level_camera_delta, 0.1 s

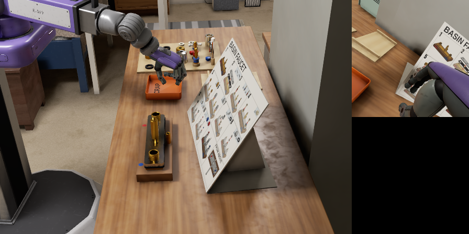R -41 694 1342, 0 100 8, 100 0 -2, 30, tips 15 23 122, 24 68 123, 6 67 123, -8 32 79, -19 32 71. Camera 824, -2 53 85, 100 4 0

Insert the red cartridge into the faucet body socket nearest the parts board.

R512499559499501500495t500505500i500498500m500499500r500500500l500500500
